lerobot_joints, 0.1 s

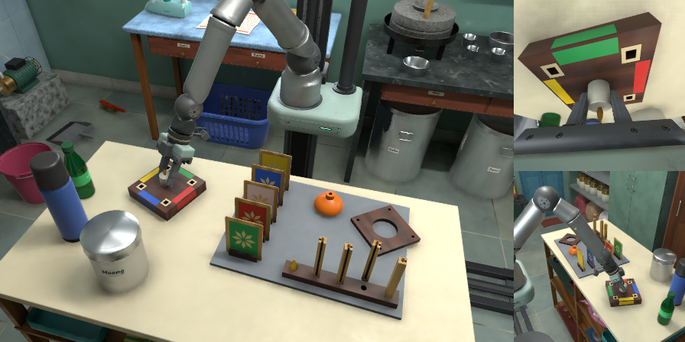R joints 29 34 -1 111 14 5 -14, 549 -299 62, 43 -25 -87, 51 86 1, 34. Torso joints 539. Camera 1318 181 884, -71 -19 -67, -26 96 1
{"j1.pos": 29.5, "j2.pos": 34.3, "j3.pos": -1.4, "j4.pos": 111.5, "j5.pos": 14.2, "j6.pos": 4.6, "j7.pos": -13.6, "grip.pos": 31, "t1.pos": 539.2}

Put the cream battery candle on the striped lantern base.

{"j1.pos": 29.8, "j2.pos": 35.3, "j3.pos": -0.9, "j4.pos": 111.5, "j5.pos": 14.2, "j6.pos": 3.6, "j7.pos": -13.7, "grip.pos": 0, "t1.pos": 539.2}
